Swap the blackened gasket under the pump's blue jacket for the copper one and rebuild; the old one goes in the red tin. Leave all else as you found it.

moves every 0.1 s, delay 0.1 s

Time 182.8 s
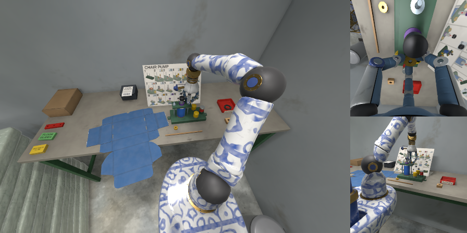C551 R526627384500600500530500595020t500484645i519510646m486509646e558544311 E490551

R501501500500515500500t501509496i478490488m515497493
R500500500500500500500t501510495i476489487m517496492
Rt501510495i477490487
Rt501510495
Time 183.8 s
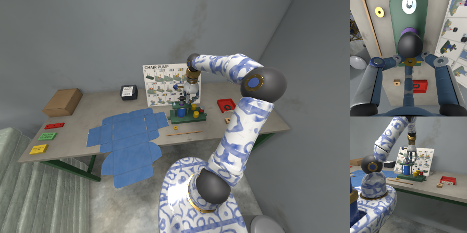C551 R526627384500600500540500592020t500484645i519511646m486508646e559545312 E490551

R502500503500489500500i501501500m499501500e501502502
R503500503500488500500t500499500i501501500m499502500
R503500504500488500500t500499499i501501499m498502500
R504500504500488500500t500499499i503502500m497502500
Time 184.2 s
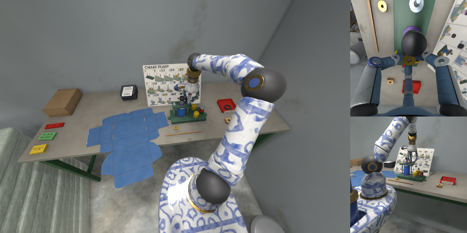C551 R527627385500600500525500597025t500480646i521512647m485508646e560545312 E490551

R504500504500487499500t500491499i508505500m490506500
R504500504500487499500t500485499i512507500m486508500
R503500505500488500500t500478499i515509500m483510501
R503500504500488500500t500486500m487508500
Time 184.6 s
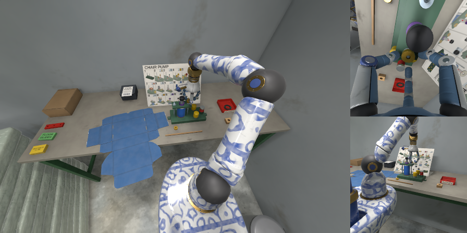C551 R529627386500600500507500600048t500467646i529517646m475515646e562547314 E490551

R504500504500488500500t500494501i505503500m492505500
R504500505500488500500
R502499512500491500500
R499499522t500501500
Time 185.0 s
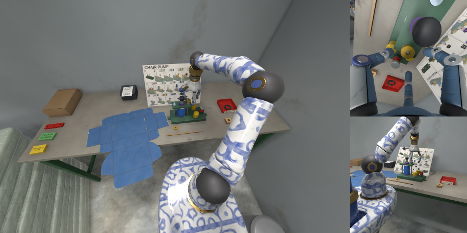C551 R530627389500600500490500599068t500457647i537521646m464521646e564550316 E490551

R494500520
R488501506
R483500497
R478499498
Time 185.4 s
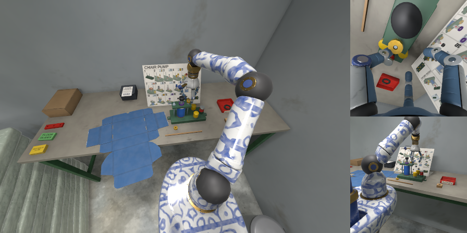C551 R528628394500600499488501599070t500455647i537521646m464521646e562554322 E490551

R476500502t500506499
R481500505t500513499
R493500495t500516499
R505500478t500513499e505483479
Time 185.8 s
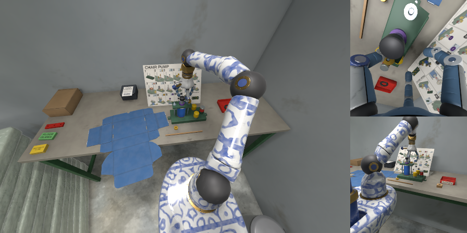C551 R520628394500600499488501599071t500454647i537521646m464521646e559554323 E490551

R518500477t500509499
R529499491t500502500
R526500511t500496500
R512500524t500494501
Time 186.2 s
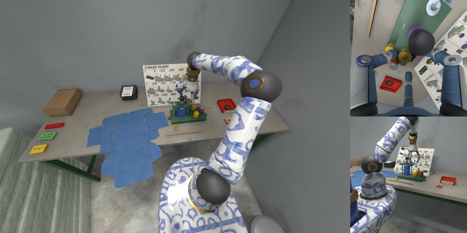C551 R529627388500600500488500599064t500464646i537521646m464521646e562549316 E490551

R496501520
R487501506
R483499497t500499500
R477499498
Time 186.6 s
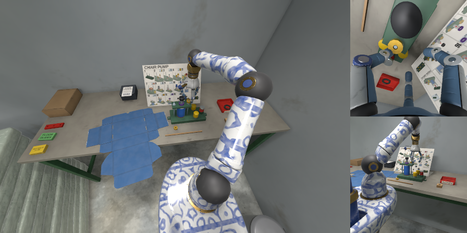C551 R528628394501600499488501599069t500457647i537521646m464521646e561554321 E490551

R474500501
R480500504t500512499
R493500495t500515498
R504500479t500513498
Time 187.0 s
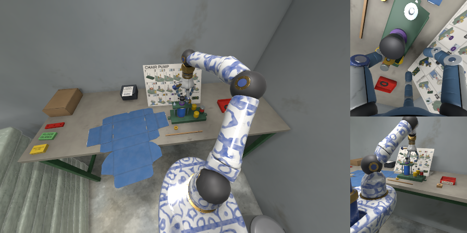C551 R520628394500600499488501599071t500453647i537521646m464521646e559554323 E490551

R517499477t500509499
R529499491t500501500
R526500511t500496501
R512501525t500495501e498513516
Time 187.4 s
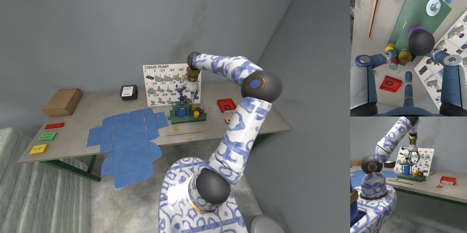C551 R529627388500600500488500599065t500463646i537521646m464521646e563550316 E490551

R497500520
R487500505
R483499497
R477500498
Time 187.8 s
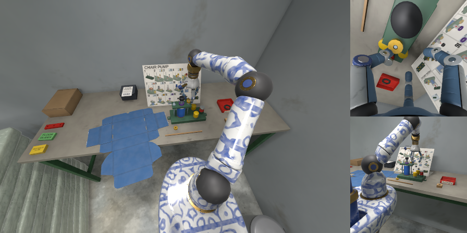C551 R528628394501600499488501599068t500457647i537521646m464521646e561554321 E490551

R474500501
R479500504t500511499
R492500495t500515499
R504500479t500513498
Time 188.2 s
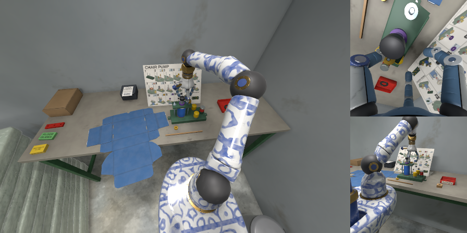C551 R521628394500600499488501599072t500453647i537521646m464521646e559554323 E490551

R516499477t500509499
R529499491t500501500
R527500502t500497501
Rt500495501
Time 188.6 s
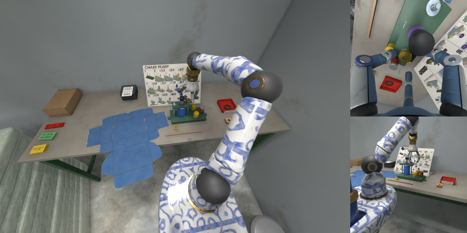C551 R529627388500600500488500599065t500462646i537521646m464521646e563550316 E490551

R502500501
hold
hold
R499500508
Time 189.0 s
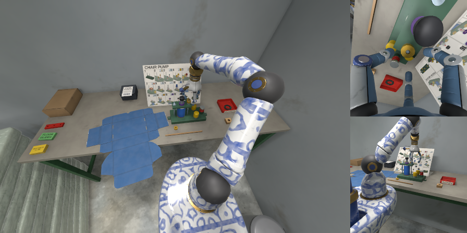C551 R530628388500600500488500599068t500458647i537521646m464521646e564550316 E490551

R498500521
R494500520
R487500506
R483499497
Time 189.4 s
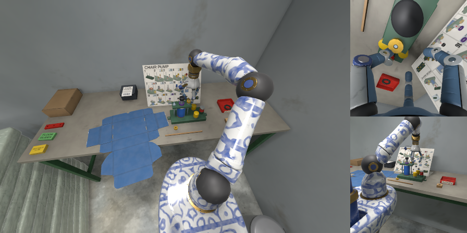C551 R529628394500600499488501599069t500457647i537521646m464521646e563554321 E490551

R477499498
R476500502t500506499
R482500504t500513499e489499504
R494500495t500515498
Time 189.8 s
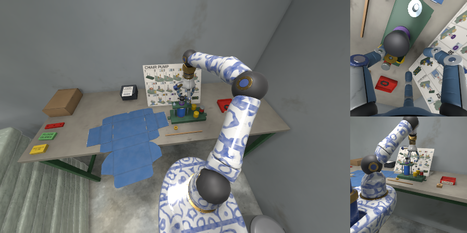C551 R521628394500600499487501599074t500449647i537521646m464521646e560554323 E490551

R504500478t500513498
R517500478t500509499
R529499492t500501500
R526500511t500496501
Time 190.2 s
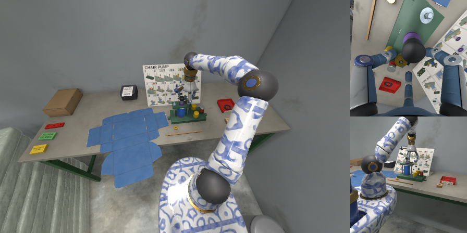C551 R525628388500600500488500599064t500464645i537521646m464521646e561550318 E490551

R512500524t500494501
R496500520
R487501505
R483499497
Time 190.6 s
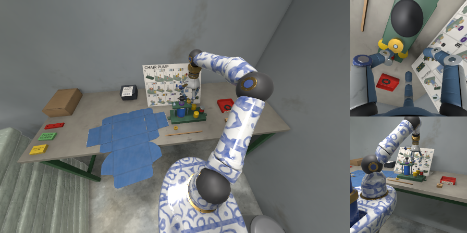C551 R529628394500600499488501599068t500457647i537521646m464521646e563554321 E490551

R477499498
R475500502
R480500504t500512499
R493500495t500515499
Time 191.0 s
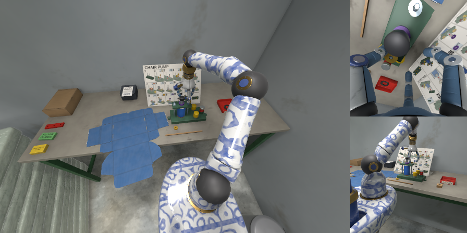C551 R521628394500600499487501599074t500449647i537521646m464521646e560554323 E490551

R504500478t500513499
R517499477t500509499e510484476
R529499492t500501500
R526500511t500496500
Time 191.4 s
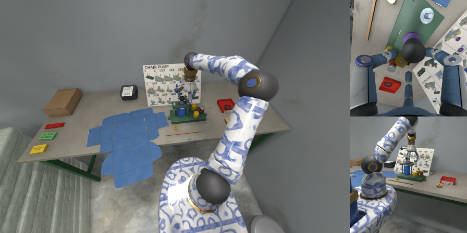C551 R525627388500600500488500599064t500464646i537521646m464521646e561550318 E490551

R512501524
R496501520t500496500
R487500506
R483499497
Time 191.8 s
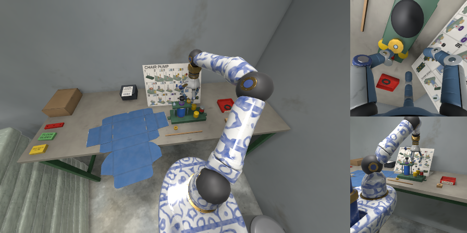C551 R529628394500600499488501599068t500458646i537521646m464521646e562554321 E490551

R477499498
R475499502t500505500
R481500504t500513500
R493501495t500515499
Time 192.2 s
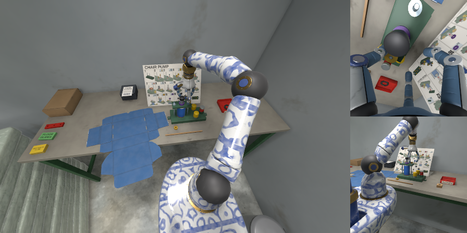C551 R521628394500600499487501599074t500449647i537521646m464521646e560554323 E490551

R504500478t500513499
R517499477t500509499
R529499492t500501500
R526500511t500496500
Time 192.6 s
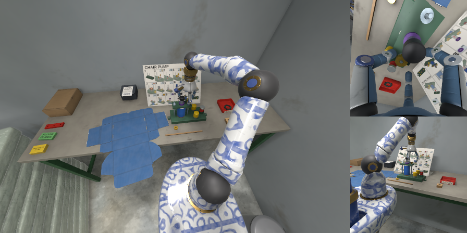C551 R525627388500600500488500599064t500464646i537521646m464521646e561550318 E490551

R512501524t500495500
R496500520t500496500
R486500506e490501507
R483500497
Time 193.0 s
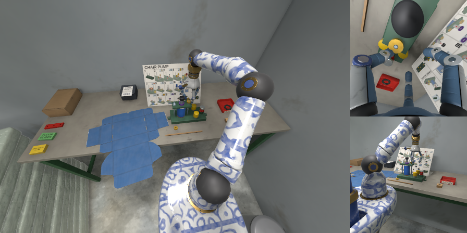C551 R529628394500600499488501599068t500457646i537521646m464521646e563554321 E490551

R477500498t500501500
R475500502t500505500
R481500505t500512499
R493500495t500515499
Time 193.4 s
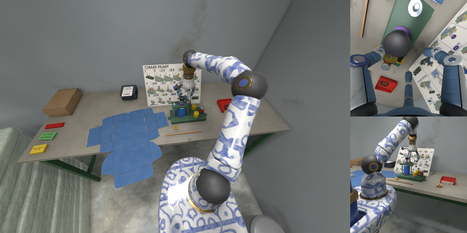C551 R521628394500600499487501599074t500449647i537521646m464521646e560554323 E490551

R504500478t500513499
R517499477t500509499
R529499492t500501500
R526500502t500496500
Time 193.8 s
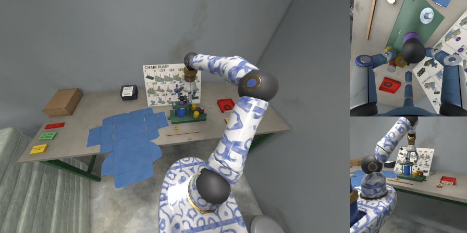C551 R525628388500600500488500599064t500464646i537521646m464521646e561550318 E490551

R513500502
Rt500496500
R500500500
hold
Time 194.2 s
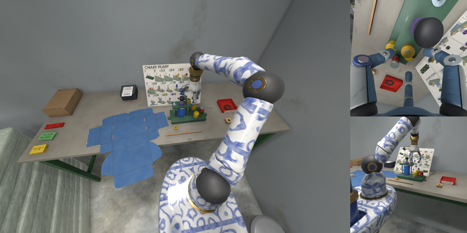C551 R530628388500600500488500599067t500459646i537521646m464521646e565550316 E490551

R500500500
R499500503
R499500515
R497500523
R490501514
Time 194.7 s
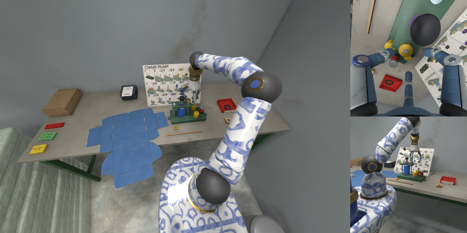C551 R530628391500600500488500599068t500458646i537521646m464521646e564552319 E490551

R485500500
R480499496
R475499500t500502500
R477500504t500509500
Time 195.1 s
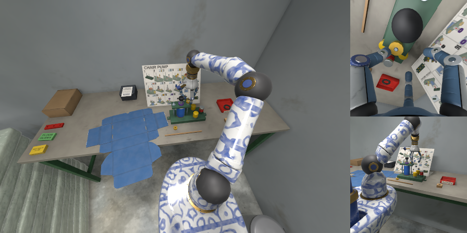C551 R526628394501600499487501599073t500450647i537521646m464521646e561554322 E490551

R487500501501501500500t500515500e492497500
R500500486t500514499e501488486
R510499475t500511499e509483477
R523499484t500505499e514489481
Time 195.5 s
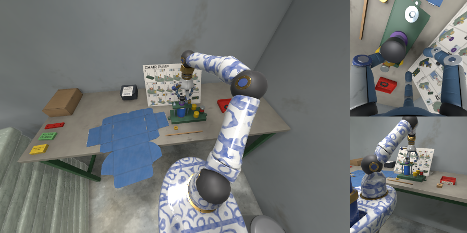C551 R521628391501600500488500599067t500459647i537521646m464521646e559552321 E490551

R530500501t500497500e513499492
R520501519t500495500
R504500524
R491500514t500497500
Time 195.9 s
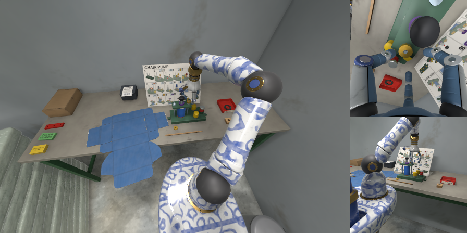C551 R530628391500600500488500599066t500461646i537521646m464521646e563551318 E490551

R484500500
R480499497
R475499500
R477500503t500509500
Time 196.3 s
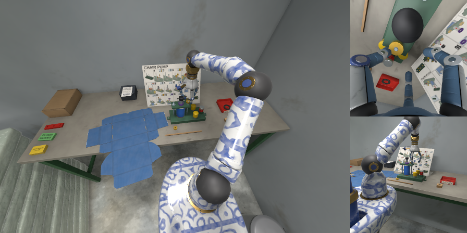C551 R526628394501600499487501599073t500450647i537521646m464521646e560554322 E490551

R486500501t500515500
R499500487t500515499
R510500475t500511499
R524500483
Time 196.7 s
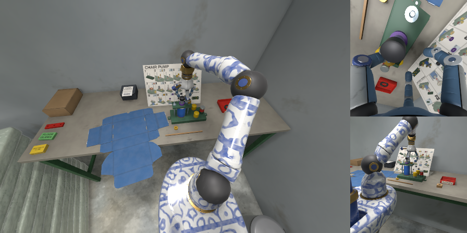C551 R520628392501600500487500599067t500459647i537521646m464521646e559552321 E490551

R530500501t500497500
R519500519t500495500
R504500525
R490500513t500497500
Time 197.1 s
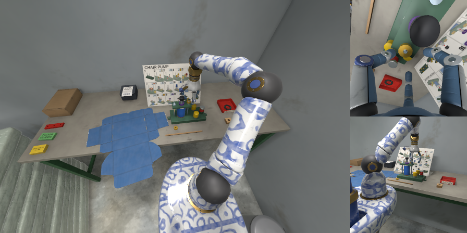C551 R530628391500600500488500599066t500461646i537521646m464521646e564552318 E490551

R485500500
R480499497e490496501
R475499500e488498504
R477500503t500509500e489501505
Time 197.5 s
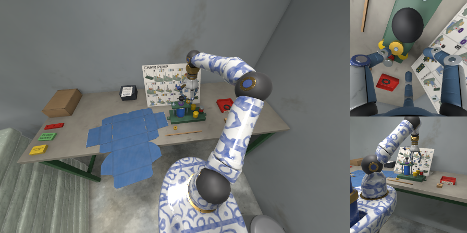C551 R526628394501600499487501599073t500450647i537521646m464521646e560554322 E490551

R486500501t500515499
R499500487t500515499
R510500475t500512499
R523499483
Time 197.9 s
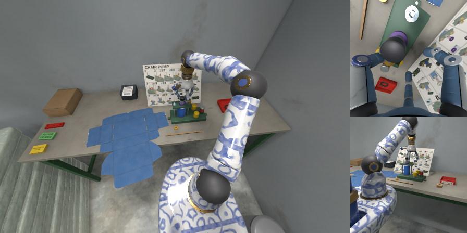C551 R521628392501600500488500599067t500459646i537521646m464521646e559552321 E490551

R529500501t500498500
R520501519t500495500
R505500525t500494500
R490500513
